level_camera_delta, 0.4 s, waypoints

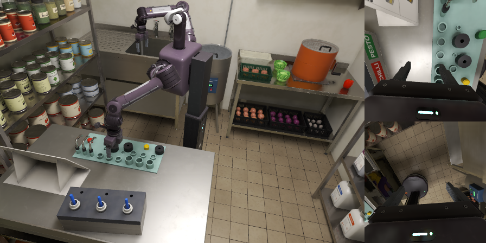R -270 755 1825, 0 100 0, 44 0 90, 110. L -320 950 899, -15 99 -3, 27 7 96, 75. Base. Camera 1109, 4 63 78, 100 -6 0

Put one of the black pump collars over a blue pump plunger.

R500500500 L465551623499555486500 B500500500
